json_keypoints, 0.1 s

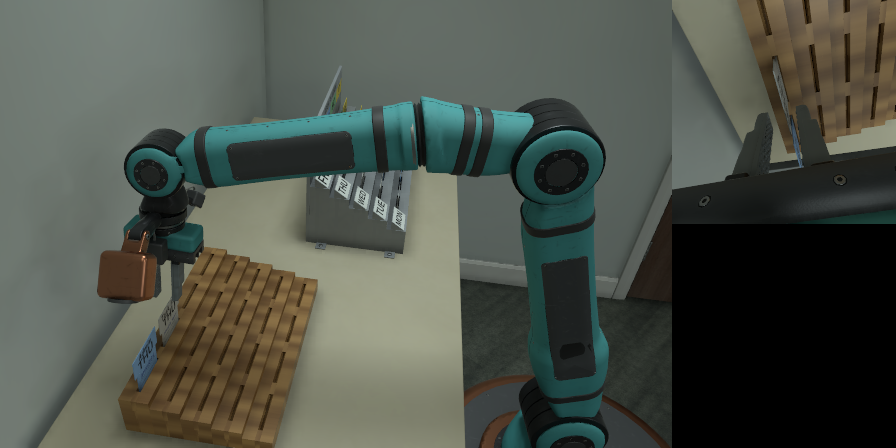R 789 63 173, 5 13 -99, -100 6 -5, 24. Base. Camera 473 739 812, 5 -82 -58, -99 -9 4
{"arm": {"points": [782.2, 48.0, 292.3, 810.7, 61.6, 174.5, 766.4, 64.4, 172.4]}, "base": [0.0, 0.0, 0.000]}

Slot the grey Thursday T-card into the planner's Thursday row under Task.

{"arm": {"points": [782.9, 45.8, 271.1, 811.5, 59.5, 153.3, 767.1, 62.3, 151.2]}, "base": [0.0, 0.2, 0.000]}
